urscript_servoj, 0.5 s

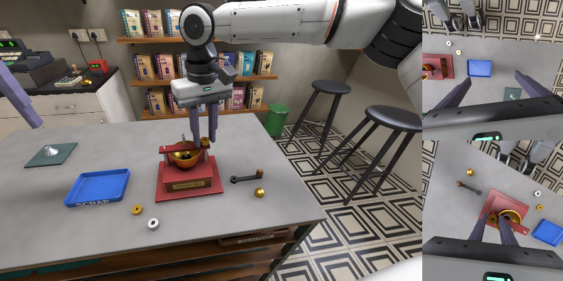R joints 121 27 -111 87 118 -87 48, 490 -136 155, 0 0 -100, -9 100 0, 35. L joints 130 32 -115 64 -60 103 -152, 530 270 265, 0 0 -100, 0 100 0, 128. Torso joints 314. Base. Camera 150 -30 435, 73 -27 -63, -35 -94 0
servoj([2.1156, 0.4737, -1.9325, 1.5105, 2.0524, -1.5194, 0.8401]) # right
rq_move(186) # right
servoj([2.2605, 0.5608, -1.9992, 1.1125, -1.0447, 1.7992, -2.6540]) # left
rq_move(0) # left
set_torso([0.314])
set_base([0.000, 0.000, 0.0000])

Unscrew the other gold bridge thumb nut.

servoj([2.2305, 0.4313, -2.1034, 1.5131, 2.1822, -1.4192, 1.9477]) # right
servoj([2.2617, 0.5593, -1.9989, 1.1089, -1.0441, 1.8023, -2.6552]) # left
set_torso([0.313])
set_base([0.000, 0.000, 0.0001])
